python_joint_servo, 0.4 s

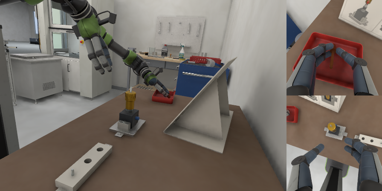R joints -21 -1 108 46 -81 89, 488 33 219, 36 23 -90, 30 -95 -12, 52, tips 0 -35 145, 12 34 147, -12 34 147. L joints 37 21 38 72 -59 8, 621 463 32, 74 20 -64, 26 -97 0, 6, tips 0 12 145, 12 -10 146, -12 -11 147. Torso joints 829. Base. Camera 747 -446 296, -26 92 -30, 95 29 8
right.servo_j([-0.369, -0.013, 1.888, 0.794, -1.408, 1.555])
right.gripper.move(0.052)
right.move_thumb(0.000, -0.035, 0.145)
right.move_index(0.012, 0.034, 0.147)
right.move_middle(-0.012, 0.034, 0.147)
left.servo_j([0.641, 0.363, 0.672, 1.258, -1.029, 0.137])
left.gripper.move(0.006)
left.move_thumb(0.000, 0.012, 0.145)
left.move_index(0.012, -0.010, 0.146)
left.move_middle(-0.012, -0.011, 0.147)
torso.move(0.829)
base.move(0.000, 0.000, 0.000)

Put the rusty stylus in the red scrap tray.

right.move_thumb(0.000, -0.035, 0.146)
left.servo_j([0.641, 0.363, 0.673, 1.257, -1.030, 0.139])
left.gripper.move(0.007)
left.move_thumb(0.000, 0.013, 0.145)
left.move_index(0.012, -0.011, 0.146)
left.move_middle(-0.012, -0.012, 0.147)
